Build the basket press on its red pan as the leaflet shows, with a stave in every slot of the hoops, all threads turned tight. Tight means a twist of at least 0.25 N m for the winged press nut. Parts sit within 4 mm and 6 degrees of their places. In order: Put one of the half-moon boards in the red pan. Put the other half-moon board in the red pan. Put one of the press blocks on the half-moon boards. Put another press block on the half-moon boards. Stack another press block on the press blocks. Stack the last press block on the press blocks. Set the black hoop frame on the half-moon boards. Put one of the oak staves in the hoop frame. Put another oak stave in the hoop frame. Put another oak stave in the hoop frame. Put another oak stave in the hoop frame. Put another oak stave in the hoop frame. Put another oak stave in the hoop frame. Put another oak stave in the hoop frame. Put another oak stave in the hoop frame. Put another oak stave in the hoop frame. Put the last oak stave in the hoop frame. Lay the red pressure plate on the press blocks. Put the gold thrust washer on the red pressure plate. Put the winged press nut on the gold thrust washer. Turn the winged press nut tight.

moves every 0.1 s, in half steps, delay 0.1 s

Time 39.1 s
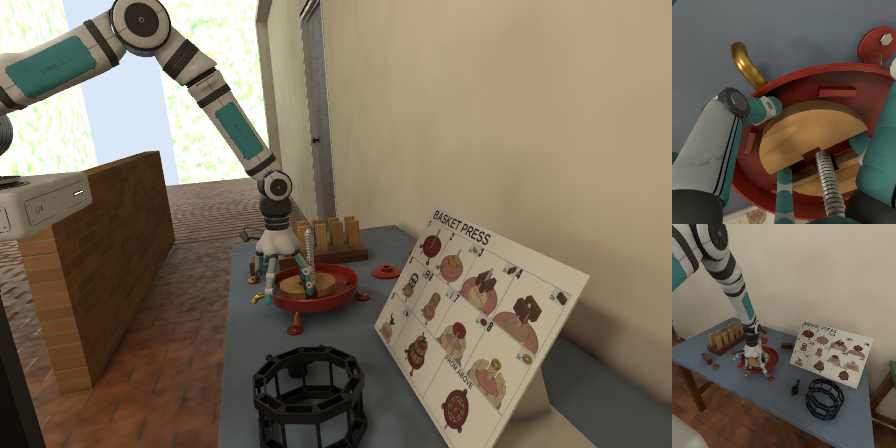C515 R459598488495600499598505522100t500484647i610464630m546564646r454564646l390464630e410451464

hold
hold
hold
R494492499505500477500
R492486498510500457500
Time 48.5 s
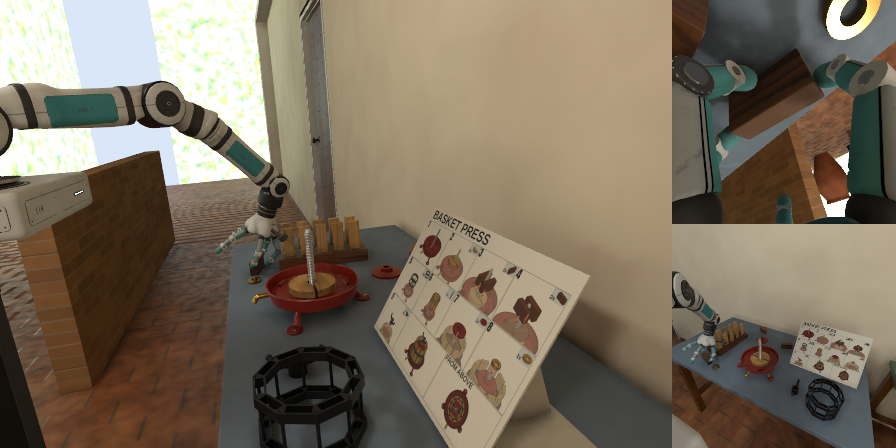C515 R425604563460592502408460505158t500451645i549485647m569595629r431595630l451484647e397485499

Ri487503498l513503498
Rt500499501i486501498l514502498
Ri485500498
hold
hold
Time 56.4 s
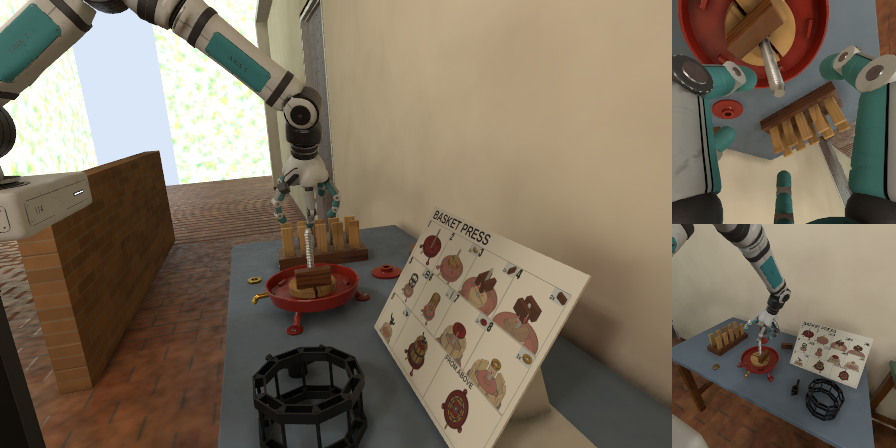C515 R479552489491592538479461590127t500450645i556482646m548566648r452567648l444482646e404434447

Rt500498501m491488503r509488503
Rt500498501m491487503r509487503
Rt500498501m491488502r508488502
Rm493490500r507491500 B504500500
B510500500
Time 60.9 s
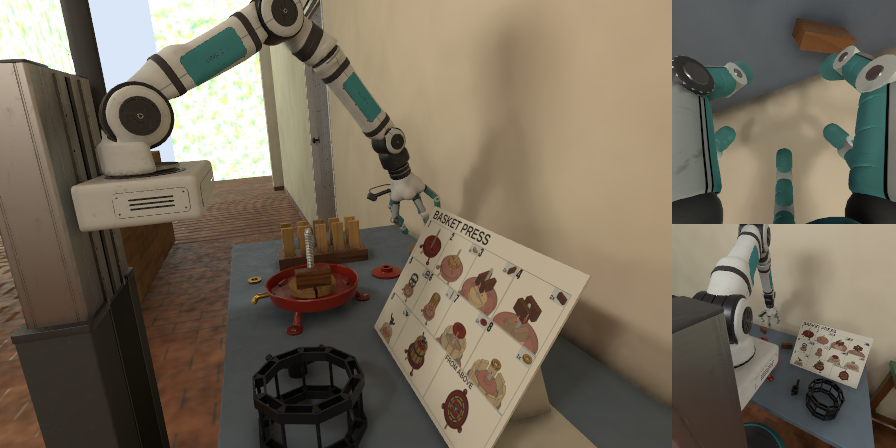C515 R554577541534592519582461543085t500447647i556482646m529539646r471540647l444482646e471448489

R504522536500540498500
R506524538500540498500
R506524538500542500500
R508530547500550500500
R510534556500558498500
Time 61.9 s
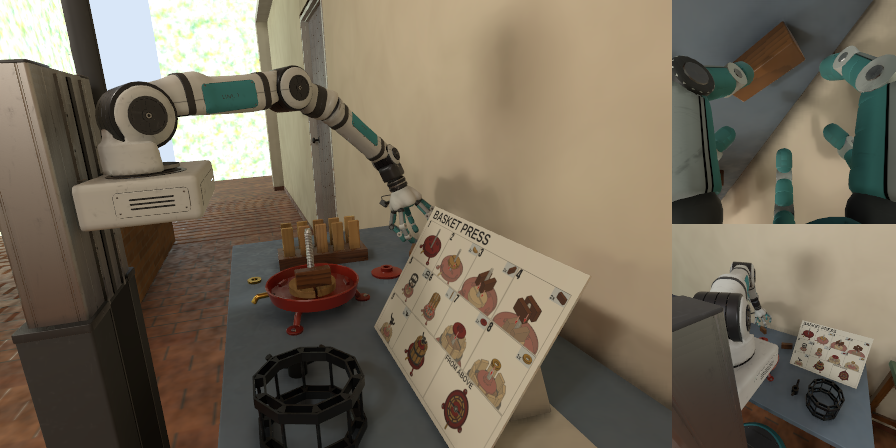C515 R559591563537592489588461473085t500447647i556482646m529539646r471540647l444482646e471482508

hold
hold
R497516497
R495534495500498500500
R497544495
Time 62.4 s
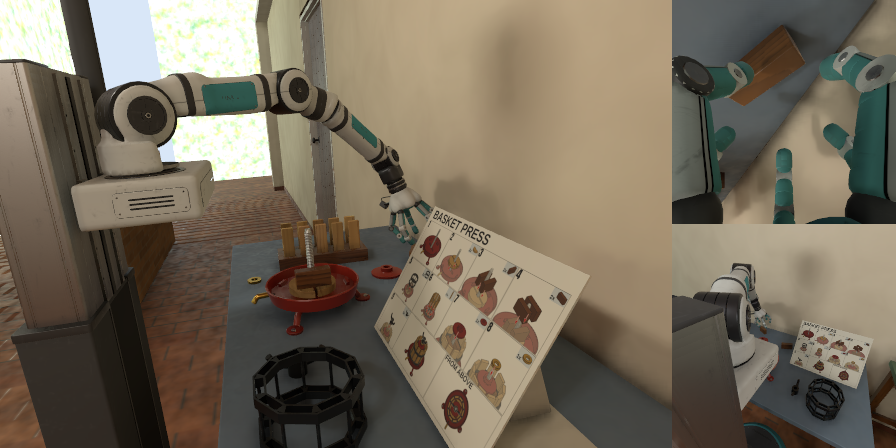C515 R558595563537592489588461474085t500447647i556482646m529539646r471540647l444482646e471485509

R498542498
R498536498
R498524498
R497510497
hold
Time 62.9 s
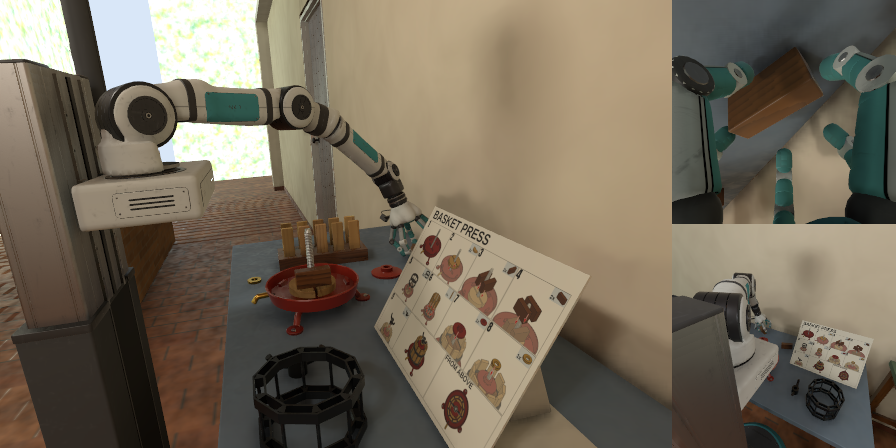C515 R558604563537592489589461474085t500447647i556482646m529539646r471540647l444482646e472493509

R498498498
hold
hold
Ri490503500l510503500
hold
hold
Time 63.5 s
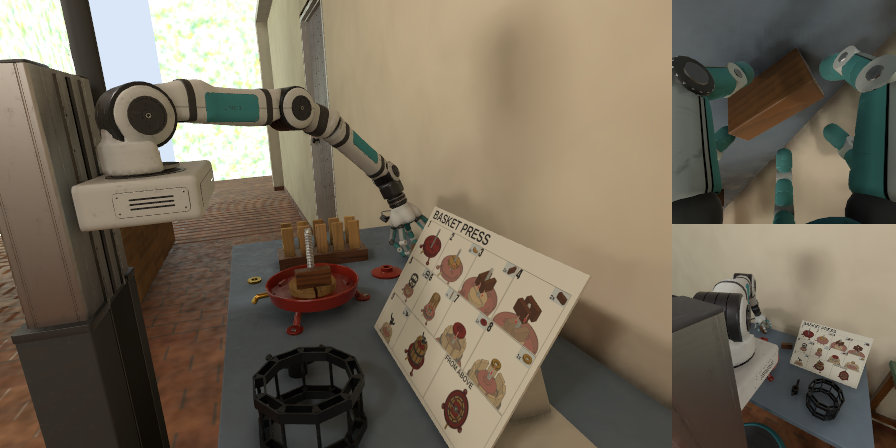C515 R558604563537592489589461474085t500447647i551484647m529539646r471540647l450483646e472493509

hold
Ri494502500l506502500
Ri491502500l509503500
Ri488503499l510504500
Ri487502498l512503499
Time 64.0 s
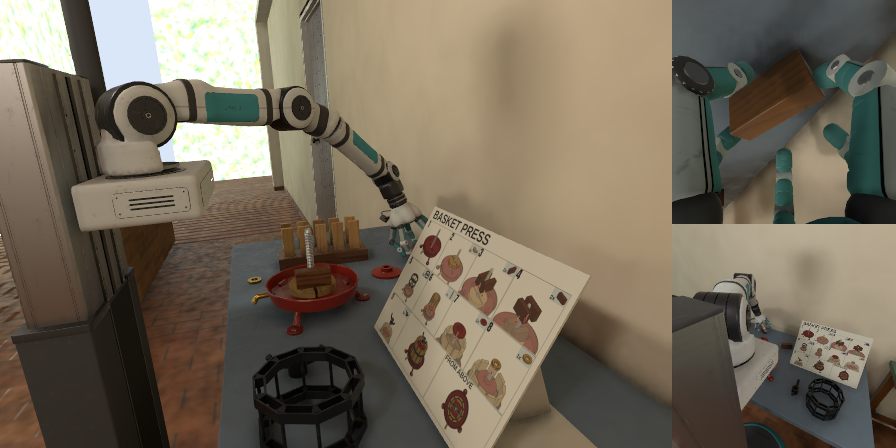C515 R558604563537592489589461474085t500447647i549485647m529539646r471540647l451486647e472493509

Ri486502498l514502498
Ri486500497l514500497
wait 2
R495464495
R490430491500504500500
R475408482500510500500
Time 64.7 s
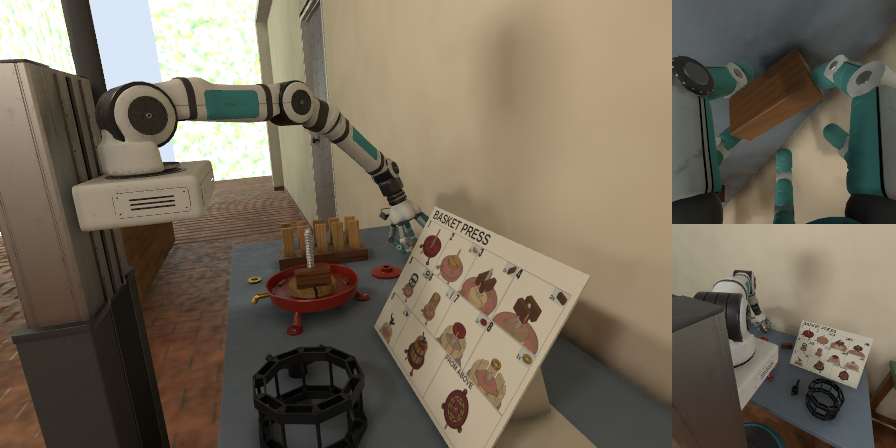C515 R558597562538592489588461473085t500447647i548484647m529539646r471540647l451485647e471485509

R457408465500516500500
R441408452500522500500
R427414442500528502500
R418418436498530502500
R415420433498532502500
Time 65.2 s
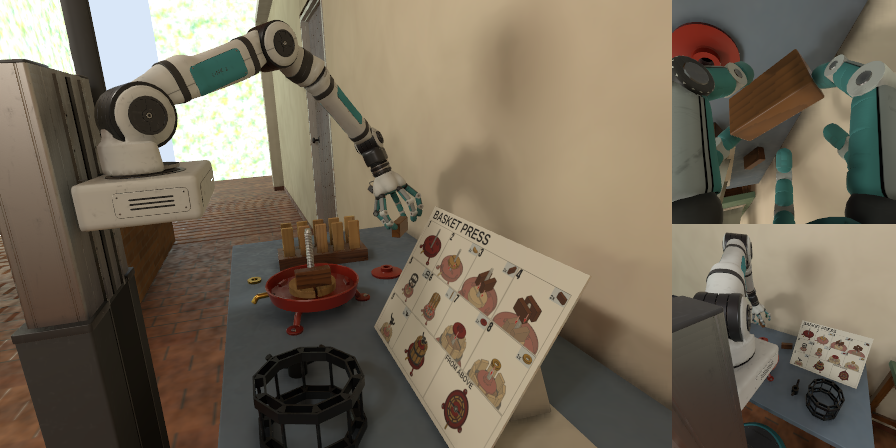C515 R541574549535592482580461455085t500447647i548484647m529539646r471540647l451485647e463452504

R415420431500532502500
R417422432500532502500
R417422432498534502500
R415422433498534502500
R413426433498534502500
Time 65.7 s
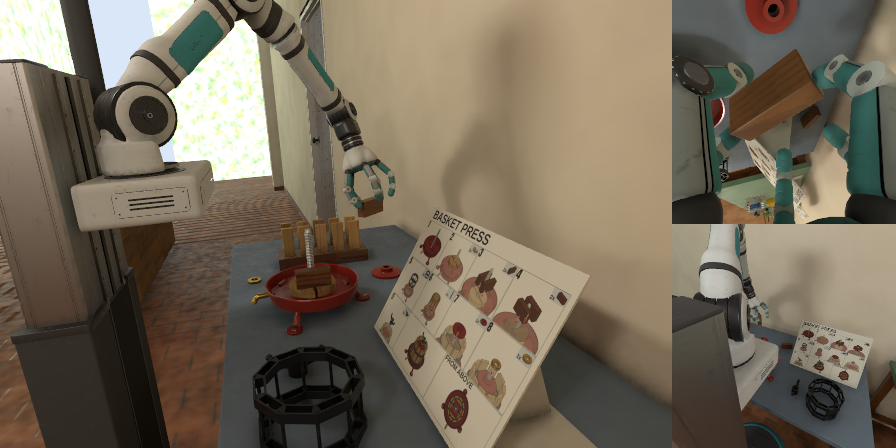C515 R517553531527592472563461433085t500447647i548484647m529539646r471540647l451485647e448427492

R412430429498534502500
R408442426500536502500
R405458423500538502500
R405488423498538502500
R406524427498536502500
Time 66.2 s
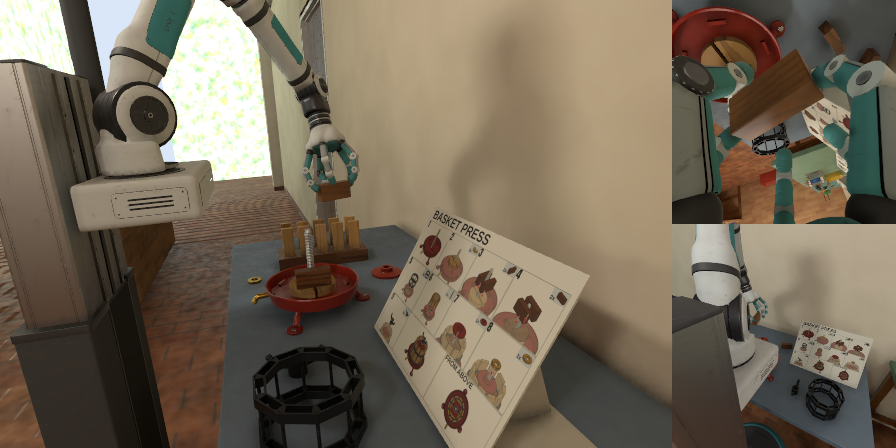C515 R492540511517592465538461416085t500447647i548484647m529539646r471540647l451485647e433413477

R424564439500530502500
R445598455500522502500
R466616470500514502500
R479620483500508500500
R488602489
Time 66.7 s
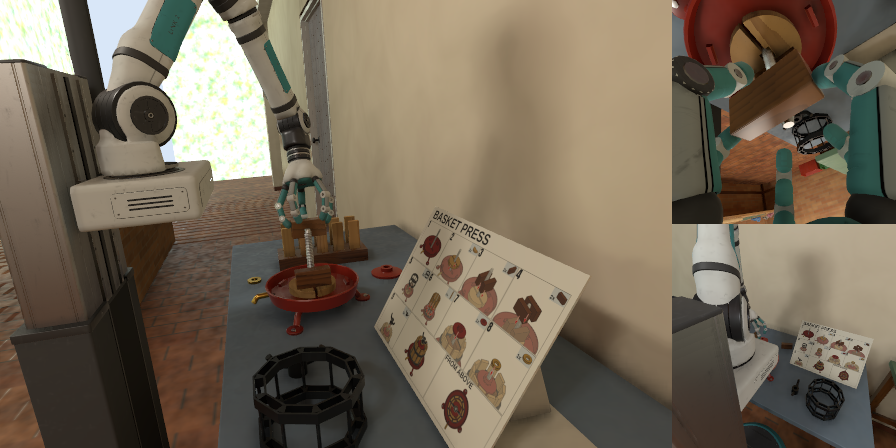C515 R477570500509592461521460411085t500447647i548484647m529539646r471540647l451485647e440420486

R493576494
R495542495
R497514497
hold
R500496498
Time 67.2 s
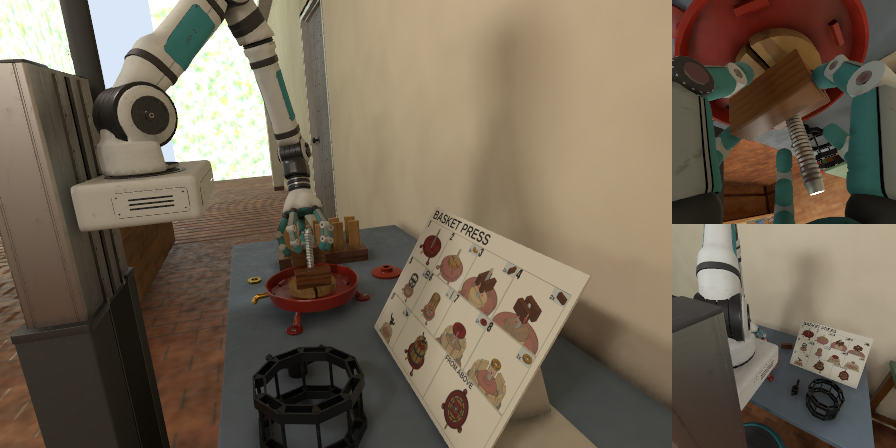C515 R477578499509592462521461411085t500447647i548484647m529539646r471540647l451485647e446427493

hold
R500504492
R502512482500502498500
R503522480
R501532486
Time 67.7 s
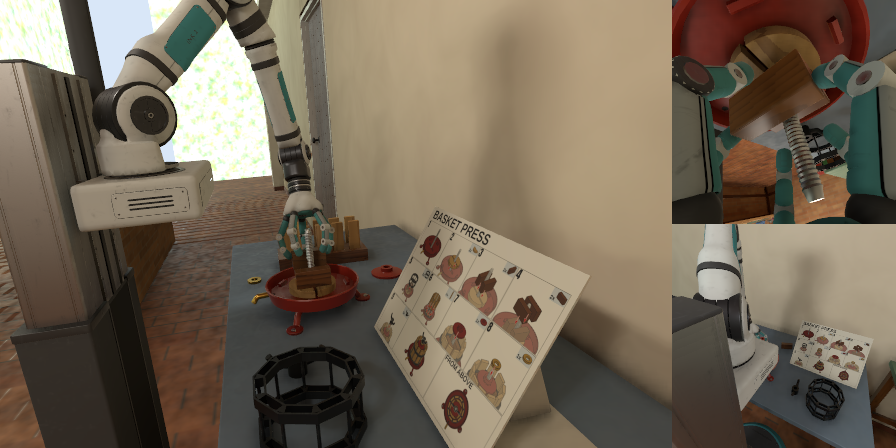C515 R478581497509592462520461410085t500447647i548484647m529539646r471540647l451485647e448428493

R497532493
R498524498
R498512498
hold
hold
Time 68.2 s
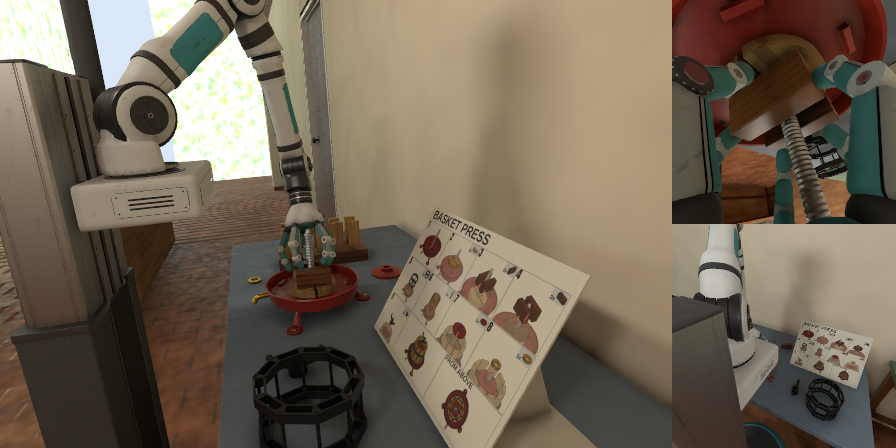C515 R478587496510592462520461410085t500447647i548484647m529539646r471540647l451485647e451432496

hold
Ri511497500l492497500
Ri513496500l487496500
Ri514495500l486496500
R498500498i508497500l492498500
Ri500500499l501500499
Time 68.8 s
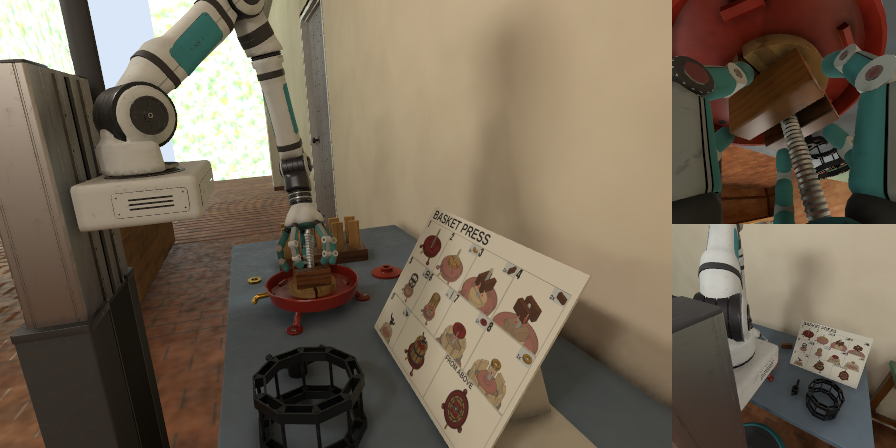C515 R478587496510592462520461410085t500447647i561480647m529539646r471540647l439481647e451432496

Ri496502499l504500499
Rl504500499
Ri497501500
hold
Rl501500500
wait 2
R500466498
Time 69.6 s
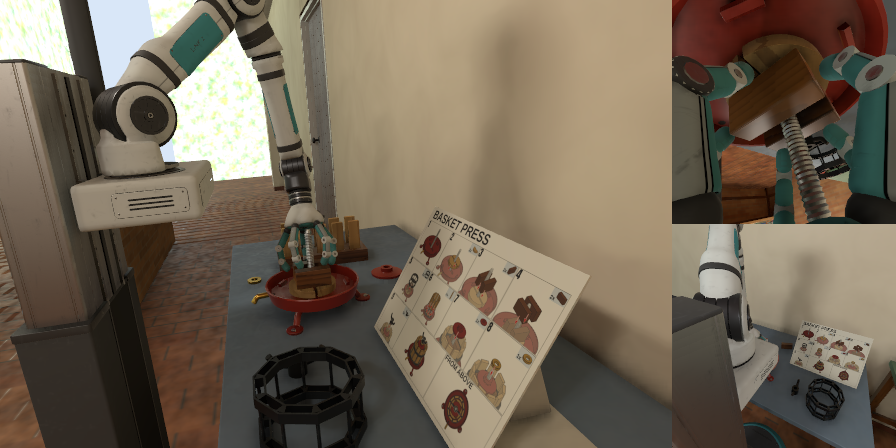C515 R478587496510592462520461410085t500447647i556482647m529539646r471540647l443481646e451433496

R503428497
R510398492502496500500
R521384488502492500500
R539380482504488501500
R557386476505484503500
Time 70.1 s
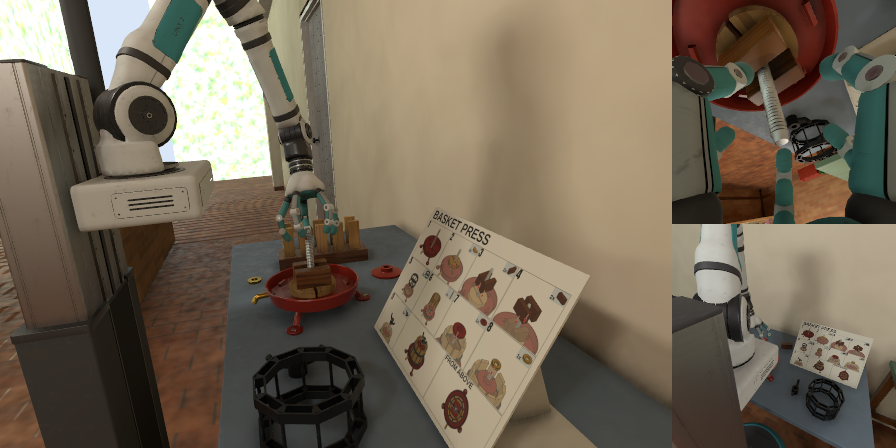C515 R483560494512593465526463411085t500447647i556482647m529539646r471540647l443481646e438415478

R575400470505478503500
R588412465507472504500
R599424461509470504500
R608436459509468506500
R613450456509466506500
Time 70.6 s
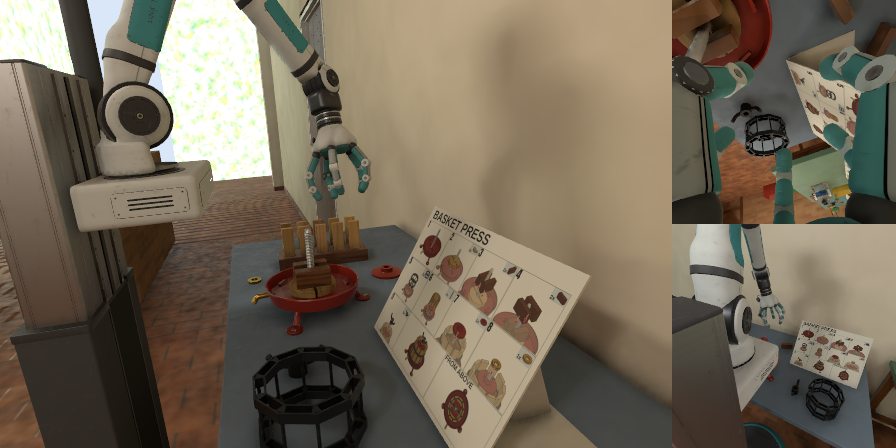C515 R508537485515596477550473418085t500447647i556482647m529539646r471540647l443481646e433409462

R615460454509464506500
R617468455508462508500
R619474455508462508500
R621488454508462508500
R620502451508462510500
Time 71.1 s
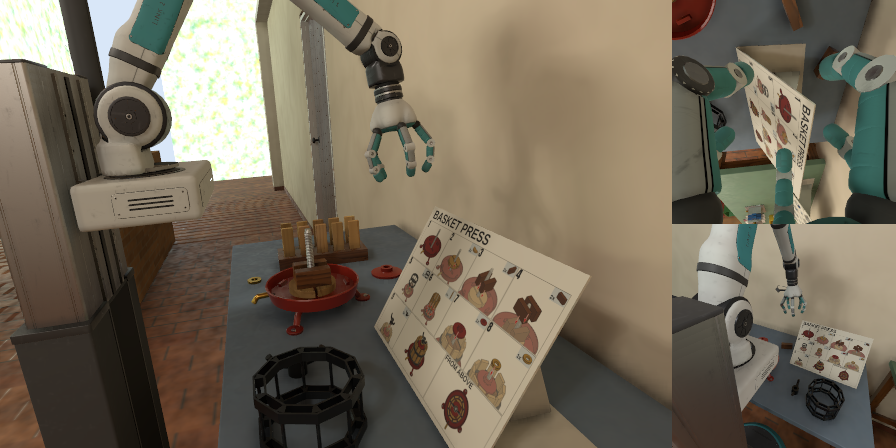C515 R541530474512599491577485438085t500447647i556482647m529539646r471540647l443481646e449415458

R617520453506464510500
R612538458506466508500
R601562462505468507500
R588582467503472507500
R570600473503478507500
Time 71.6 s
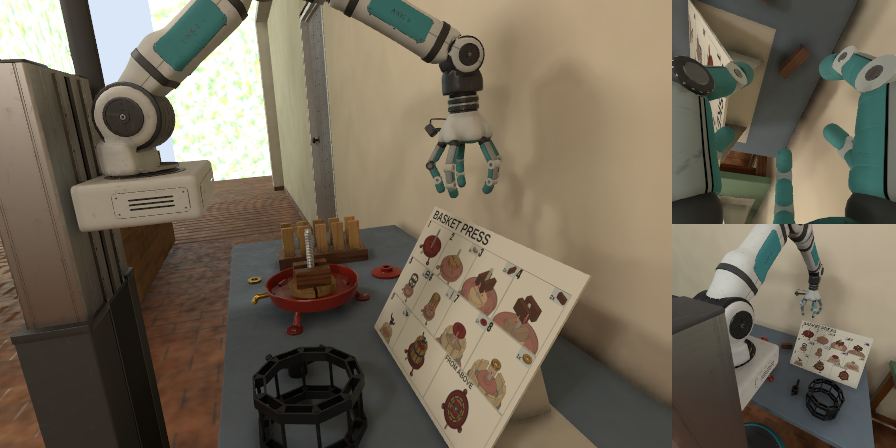C515 R571544463503600499594496465085t500447647i556482647m529539646r471540647l443481646e477438454

R554612479503482505500
R538620484502486500500
R527624490500490500500
R518624494500494500500
R511620498
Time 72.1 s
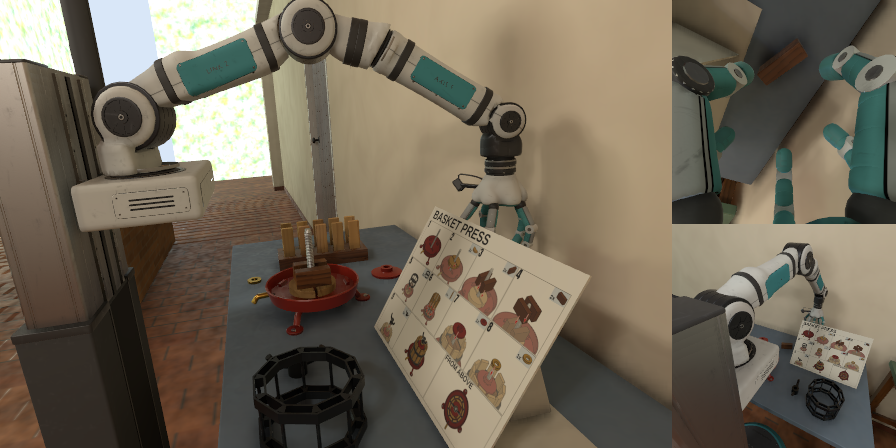C515 R582577458499600500597501477085t500447647i556482647m529539646r471540647l443481646e492467453

R502598498500498498500
R500568500
R498534502
hold
hold
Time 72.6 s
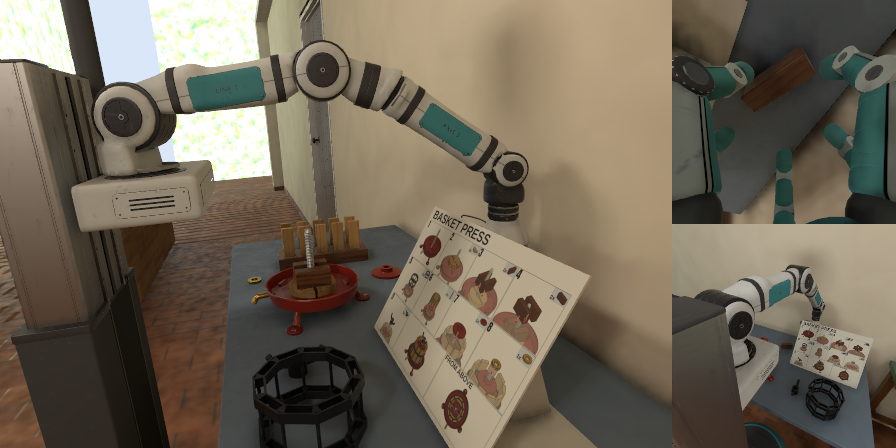C515 R583593458500600501597500477085t500447647i556482647m529539646r471540647l443481646e495479453

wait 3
R498498500
hold
hold
R498516502
R498534502498502500500
R498544502
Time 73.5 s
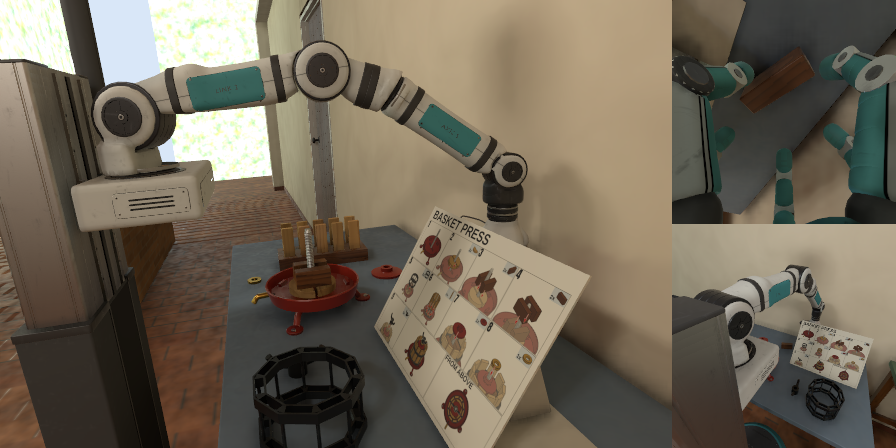C515 R583596459500600500597500477085t500447647i556482647m529539646r471540647l443481646e495482453

R500542500
R498534498
R498524498
R498510500
R496502499
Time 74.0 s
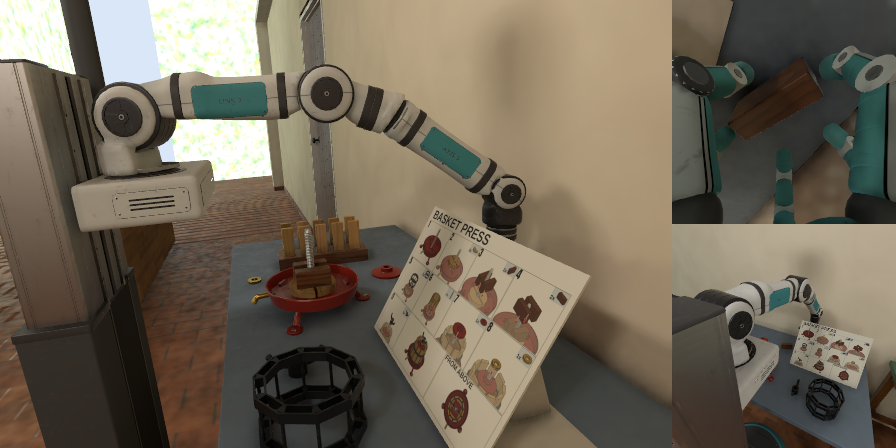C515 R583606459500600500597500477085t500447647i556482647m529539646r471540647l443481646e496490453

hold
hold
Ri490503500l510503500
hold
Rl509503500
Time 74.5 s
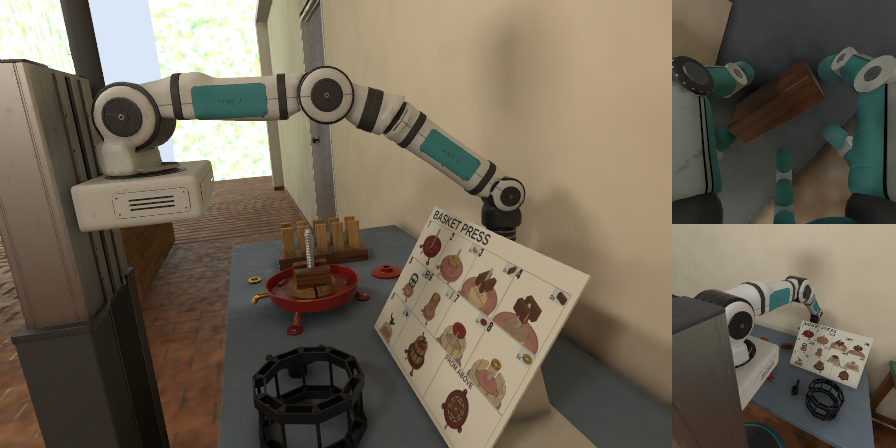C515 R583606459500600500597500477085t500447647i550484647m529539646r471540647l450484646e496490453

hold
Ri494502500l507502500
Ri492503499l510503500
Ri490503499l511503499
Ri487503498l512503499
Ri485502498l513502498
Ri485500497l514501497
hold
